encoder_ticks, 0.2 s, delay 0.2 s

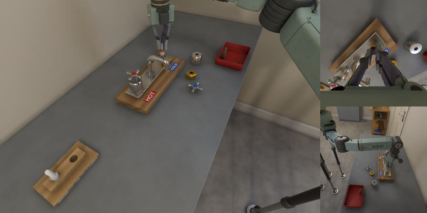R joints 52 104 -90 62 -78 97 46, 827 -215 880, 0 0 -100, -58 -82 0, 9. Torso joints 572. Base. Camera 445 286 1243, 40 -50 -77, -80 -60 -3
2636,3229,1027,2756,1164,3147,2577,9,572,0,0,2048

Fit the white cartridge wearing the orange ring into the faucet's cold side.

2640,3208,1014,2771,1152,3124,2583,0,572,0,0,2048
